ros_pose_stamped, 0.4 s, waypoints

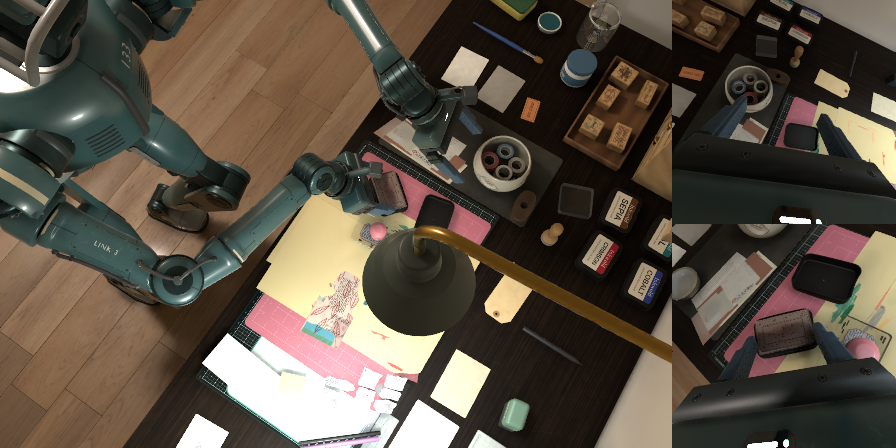R 580 142 36, 52 42 -74, 63 -78 0, 78. L 705 217 176, 68 3 -73, 6 -100 1, 98. Base. Camera 709 -408 1312, -13 33 -94, 91 42 1
right_pose: {position: {x: 0.5800, y: 0.1415, z: 0.0361}, orientation: {x: -0.878, y: -0.313, z: -0.341, w: 0.120}}
right_gripper: {position: 0.0779}
left_pose: {position: {x: 0.7052, y: 0.2165, z: 0.1760}, orientation: {x: -0.930, y: -0.027, z: -0.366, w: 0.006}}
left_gripper: {position: 0.0984}
base: {forward: 0.0000, left: 0.0000, turn_left: 0.000}

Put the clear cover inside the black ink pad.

right_pose: {position: {x: 0.5800, y: 0.1416, z: 0.0362}, orientation: {x: -0.878, y: -0.313, z: -0.341, w: 0.120}}
right_gripper: {position: 0.0929}
left_pose: {position: {x: 0.7049, y: 0.2149, z: 0.1740}, orientation: {x: -0.930, y: -0.027, z: -0.366, w: 0.006}}
